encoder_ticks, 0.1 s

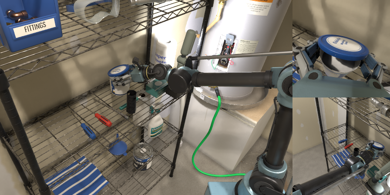R joints -54 10 114 -156 -25 -27, 705 684 97, 39 83 -39, 90 -43 0, 111. Camera -315 607 802, 77 -5 -64, -2 -100 6
1436,2156,3343,276,1767,1741,111

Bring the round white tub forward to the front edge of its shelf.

1437,2151,3345,277,1766,1739,111
